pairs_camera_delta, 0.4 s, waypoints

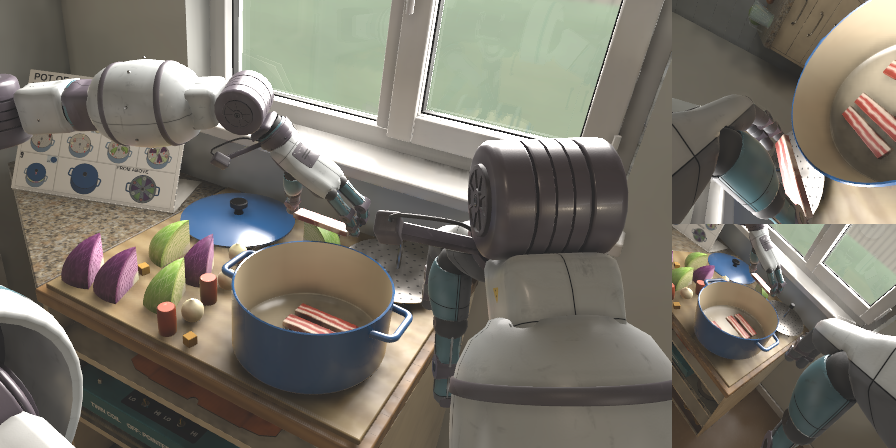R 110 118 592, -9 87 48, 11 -47 87, 119, tips 21 -14 152, 30 130 154, 6 130 154. L -21 -14 1037, 15 61 78, -89 -26 38, 109, tips 21 10 153, 30 -121 154, 5 -118 155. Base. Camera 672, 9 -87 -48

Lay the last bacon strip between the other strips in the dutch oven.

R: position x=+0 y=+0 z=+0 rotation rx=+0.0 ry=+0.0 rz=+0.0 thumb thumb_x=+0 thumb_y=+0 thumb_z=+0 index index_x=+0 index_y=+0 index_z=+0 middle middle_x=+0 middle_y=+0 middle_z=+0 | L: position x=-21 y=+96 z=-133 rotation rx=-0.5 ry=-0.7 rz=-0.4 grip=-15 thumb thumb_x=+1 thumb_y=-9 thumb_z=+2 index index_x=+0 index_y=+9 index_z=+1 middle middle_x=+0 middle_y=+0 middle_z=+0 | base forward=+0 left=+0 turn_left=+0.0
